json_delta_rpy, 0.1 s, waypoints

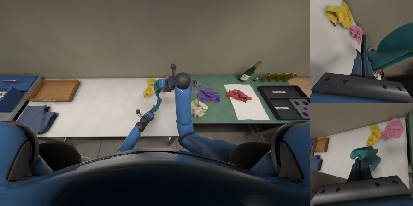R 522 -29 436, 51 40 -76, 24 -91 -33, 7. L 508 5 144, 84 -47 -28, -5 -57 82, 7. Base. Head 0 60. Camera 97 0 950, 50 0 -87, 0 -100 0

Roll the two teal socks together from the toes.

{"right": {"position": {"x": -0.9, "y": 0.7, "z": 3.9}, "rotation": {"roll": -0.1, "pitch": 0.0, "yaw": -0.4}}, "left": {"position": {"x": 1.6, "y": 0.3, "z": 5.4}, "rotation": {"roll": 3.8, "pitch": -2.8, "yaw": -1.3}, "grip": 0.00}, "base": {"forward": 0.0, "left": -0.5, "turn_left": 0.0}}
